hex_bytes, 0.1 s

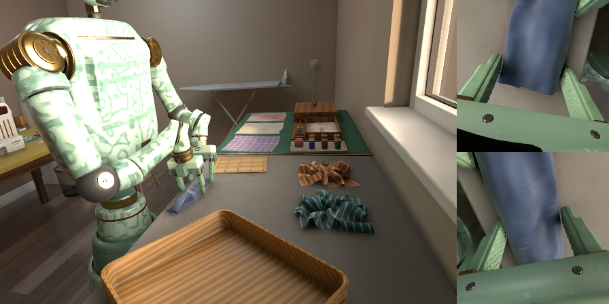R -156 437 903, 11 99 10, 95 -8 -30, 64. L -135 433 982, -3 94 -34, -95 7 30, 70. Base. Camera 454, -3 33 95, 100 8 0

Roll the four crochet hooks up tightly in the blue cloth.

8007FF8007EA7FA7FE72D8017FE7FA81A806809640800800800
